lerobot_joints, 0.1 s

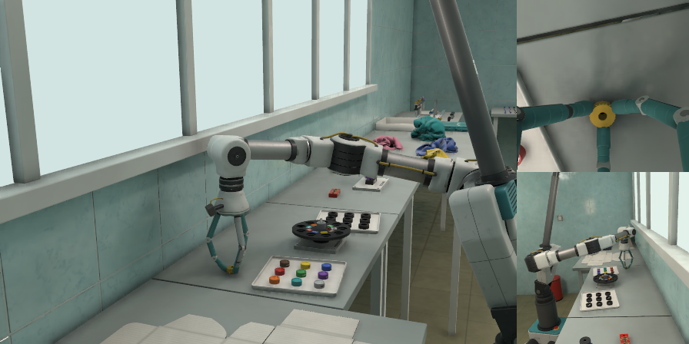R joints 120 -10 -90 46 -82 95 -90, 658 213 837, 2 0 -100, 84 -55 2, 21, tips 0 -17 198, 15 8 198, -14 9 198. Torso joints 129. Base. Camera -80 1295 1361, 51 -84 -21, -86 -51 -2
{"j1.pos": 120.3, "j2.pos": -10.2, "j3.pos": -90.0, "j4.pos": 46.1, "j5.pos": -81.7, "j6.pos": 95.5, "j7.pos": -90.1, "grip.pos": 12, "thumb_x.pos": 0.0, "thumb_y.pos": -17.5, "thumb_z.pos": 197.6, "index_x.pos": 14.8, "index_y.pos": 8.3, "index_z.pos": 198.1, "middle_x.pos": -14.0, "middle_y.pos": 8.9, "middle_z.pos": 197.8, "t1.pos": 129.2, "forward.pos": 0.0, "left.pos": 0.0, "turn_left.pos": 0.0}

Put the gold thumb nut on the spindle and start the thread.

{"j1.pos": 121.8, "j2.pos": -3.5, "j3.pos": -88.5, "j4.pos": 55.5, "j5.pos": -80.8, "j6.pos": 97.0, "j7.pos": -90.3, "grip.pos": 4, "thumb_x.pos": 0.0, "thumb_y.pos": 0.0, "thumb_z.pos": 191.7, "index_x.pos": -9.6, "index_y.pos": -5.4, "index_z.pos": 187.6, "middle_x.pos": 9.1, "middle_y.pos": -5.0, "middle_z.pos": 187.4, "t1.pos": 129.3, "forward.pos": 0.0, "left.pos": -0.1, "turn_left.pos": 0.0}
